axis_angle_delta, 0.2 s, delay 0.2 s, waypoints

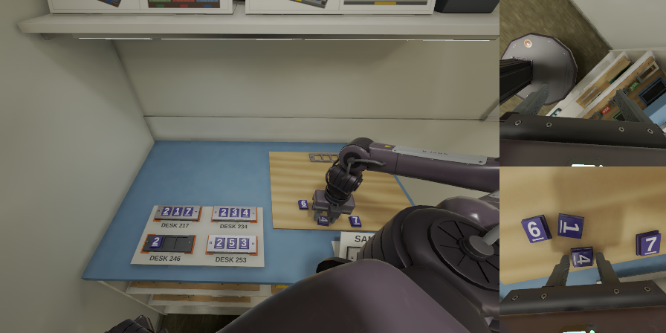R 259 -452 31, -1 0 -100, -69 -72 0, 44. L 240 121 30, 7 10 -99, 99 7 7, 110. Base. Head -34 46. Camera 118 -48 643, 57 -39 -72, -57 -82 0

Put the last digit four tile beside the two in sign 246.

right position: 0.0 0.0 -0.4; rotation: -0.55 -0.54 0.64 0.3; gripper: 0.4
left position: 0.0 0.0 0.0; rotation: 0.30 -0.25 0.92 0.6
base: 0.0 0.0 0.0
